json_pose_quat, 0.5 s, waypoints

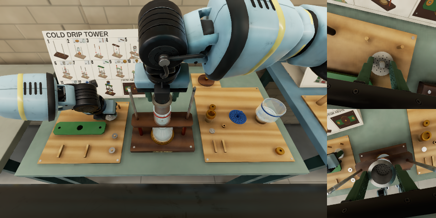R 443 4 250, 26 1 -97, 1 -100 -1, 57. L 535 236 27, 35 0 -94, 1 -100 0, 34. Base. Head 0 55. Camera 178 0 570, 57 0 -82, 0 -100 0
{"right": {"position": [0.443, 0.004, 0.250], "rotation": [0.003, -0.991, -0.003, -0.130], "gripper": 0.057}, "left": {"position": [0.535, 0.236, 0.027], "rotation": [0.002, -0.984, -0.005, -0.177], "gripper": 0.034}, "base": [0.000, 0.000, 0.000], "head": [-0.001, 0.960]}

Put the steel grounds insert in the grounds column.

{"right": {"position": [0.443, 0.004, 0.212], "gripper": 0.047}, "left": {"position": [0.535, 0.236, 0.026]}}
